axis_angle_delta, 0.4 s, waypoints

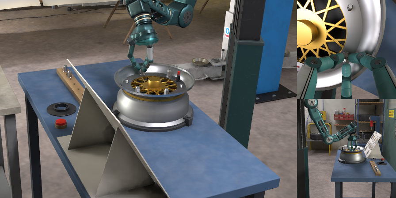R 301 348 137, 1 1 -100, 51 -86 0, 11, tips 0 -14 152, 11 7 151, -13 7 152. Base. Camera 264 2001 813, 1 -90 -44, -100 -3 4

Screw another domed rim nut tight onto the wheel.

position: -0.1 0.1 -0.8; rotation: -0.02 0.06 1.00 5.1; gripper: 0.0; thumb: 0.0 2.1 -1.3; index: -2.5 -1.4 -1.8; middle: 2.6 -1.5 -1.9
base: 0.0 0.0 0.0
